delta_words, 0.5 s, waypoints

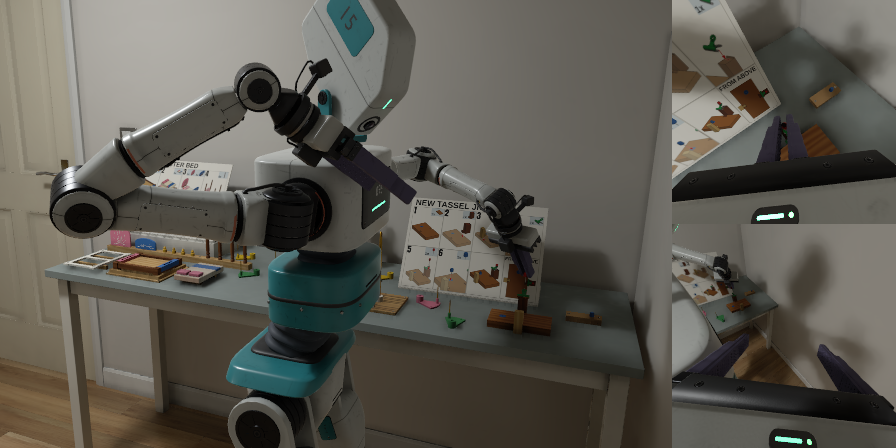R 81 166 936, 75 60 28, 37 -3 -93, 128. L 528 503 1546, 44 81 38, 65 0 -76, 10. Base. Camera 1435, 0 24 97, 100 -1 0

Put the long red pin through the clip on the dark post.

R right 0 L down 6 tipaway 0 close 10 B500500500
